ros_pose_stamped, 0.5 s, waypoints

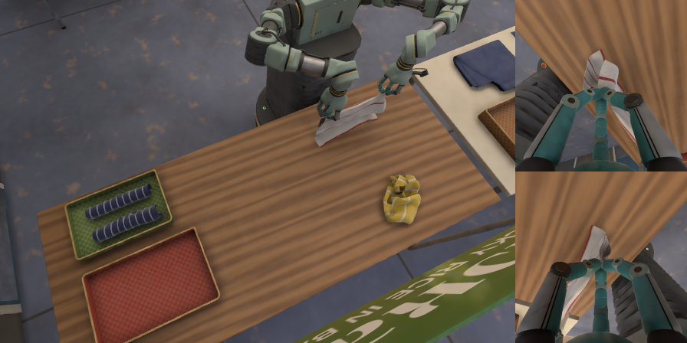R 490 -206 207, 0 0 -100, -100 -1 0, 2, tips 0 -9 144, 7 7 144, -7 4 144. L 489 71 207, 1 0 -100, 100 1 1, 0, tips 0 6 147, 3 -4 146, -11 -7 146. Base. Camera 962 -722 1203, -34 16 -93, 41 91 1
right_pose: {position: {x: 0.4898, y: -0.2056, z: 0.2073}, orientation: {x: -0.711, y: 0.703, z: -0.002, w: 0.002}}
right_gripper: {position: 0.0019}
right_thumb: {thumb_x: 0.0000, thumb_y: -0.0093, thumb_z: 0.1435}
right_index: {index_x: 0.0067, index_y: 0.0067, index_z: 0.1438}
right_middle: {middle_x: -0.0072, middle_y: 0.0037, middle_z: 0.1435}
left_pose: {position: {x: 0.4887, y: 0.0707, z: 0.2074}, orientation: {x: 0.705, y: 0.710, z: 0.000, w: 0.003}}
left_gripper: {position: 0.0000}
left_thumb: {thumb_x: 0.0000, thumb_y: 0.0056, thumb_z: 0.1469}
left_index: {index_x: 0.0029, index_y: -0.0040, index_z: 0.1465}
left_middle: {middle_x: -0.0115, middle_y: -0.0071, middle_z: 0.1457}
base: {forward: 0.0000, left: 0.0000, turn_left: 0.000}

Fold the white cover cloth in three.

right_pose: {position: {x: 0.4664, y: -0.2057, z: 0.1813}, orientation: {x: -0.711, y: 0.703, z: -0.001, w: 0.001}}
right_gripper: {position: 0.0000}
right_thumb: {thumb_x: 0.0000, thumb_y: 0.0013, thumb_z: 0.1381}
right_index: {index_x: -0.0080, index_y: -0.0043, index_z: 0.1329}
right_middle: {middle_x: 0.0079, middle_y: -0.0052, middle_z: 0.1326}
left_pose: {position: {x: 0.4656, y: 0.0710, z: 0.1811}, orientation: {x: 0.705, y: 0.709, z: 0.000, w: 0.003}}
left_gripper: {position: 0.0116}
left_thumb: {thumb_x: 0.0000, thumb_y: -0.0124, thumb_z: 0.1361}
left_index: {index_x: -0.0172, index_y: 0.0095, index_z: 0.1300}
left_middle: {middle_x: 0.0084, middle_y: 0.0045, middle_z: 0.1326}
